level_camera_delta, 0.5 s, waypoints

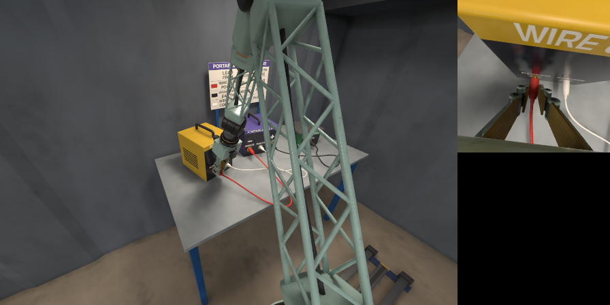R -55 602 750, -23 94 24, 72 0 70, 23. Base. Camera 678, 0 54 84, 100 0 0

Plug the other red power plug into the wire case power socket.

R490500510501500500477 B500500500
